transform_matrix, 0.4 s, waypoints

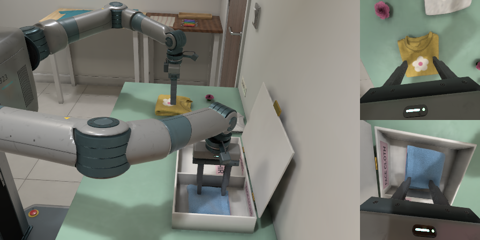R 730 -125 37, 0 0 -100, -100 0 0, 62. L 581 413 62, 0 0 -100, 3 -100 0, 87. Base. Camera 639 -818 723, -2 84 -54, 100 4 4
right matrix: 0.003 -1.000 -0.001 0.730 -1.000 -0.003 0.003 -0.125 -0.003 0.001 -1.000 0.037; gripper: 0.062
left matrix: 0.999 0.033 -0.001 0.581 0.033 -0.999 -0.003 0.413 -0.001 0.003 -1.000 0.062; gripper: 0.087
base: 0.000 0.000 0.000

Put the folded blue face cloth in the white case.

right matrix: 0.003 -1.000 -0.002 0.729 -1.000 -0.003 0.002 -0.127 -0.002 0.002 -1.000 0.088; gripper: 0.058
